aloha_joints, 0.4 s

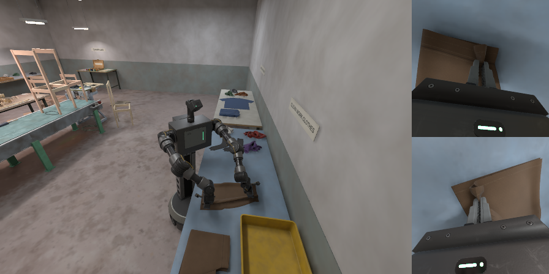R joints 90 9 -129 66 -54 41 -81, 524 -127 36, -40 20 -89, -70 56 44, 4. L joints 85 -5 -136 39 -73 8 13, 662 242 38, 10 45 -89, 81 -55 -19, 9. Torso joints 760. Base. Camera 1278 -638 1180, -72 47 -50, 54 84 2
[1.486, -0.080, -2.369, 0.687, -1.268, 0.148, 0.222, 0.08, 1.567, 0.152, -2.250, 1.159, -0.944, 0.715, -1.408, 0.03, 0.760, 0.000, 0.000, 0.000]

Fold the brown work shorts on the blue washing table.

[1.498, -0.049, -2.338, 0.750, -1.231, 0.096, 0.254, 0.29, 1.588, 0.159, -2.239, 1.234, -0.947, 0.585, -1.360, 0.24, 0.760, 0.000, 0.000, 0.000]
